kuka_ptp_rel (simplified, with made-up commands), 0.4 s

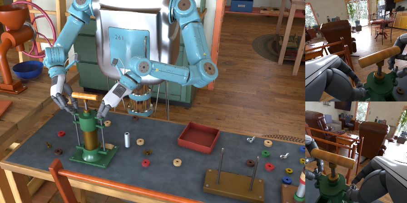R joints 39 21 -33 105 34 -71 52, 538 -64 217, 0 53 -85, 100 1 0, 6, tips 16 32 124, 16 60 125, 6 46 63. L joints 47 28 -47 105 36 -66 65, 536 50 217, 1 -53 -85, -100 -1 0, 6, tips 16 -31 124, 15 -61 126, 6 -44 67. Torso joints 347. Base. Camera 1319 493 788, -82 -26 -51, -30 95 0

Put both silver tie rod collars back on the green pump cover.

R: PTP_REL {A1 -0.06, A2 0.08, A3 0.05, A4 0.09, A5 0.04, A6 0.00, A7 -0.02}
R: GRIP(10.5)
R: SET_thumb({thumb_x -0.8, thumb_y -7.0, thumb_z 0.8})
R: SET_index({index_x -1.0, index_y 6.5, index_z 0.2})
L: GRIP(10.8)
L: SET_thumb({thumb_x -0.2, thumb_y 5.9, thumb_z 0.3})
L: SET_index({index_x -0.6, index_y -4.9, index_z -0.3})
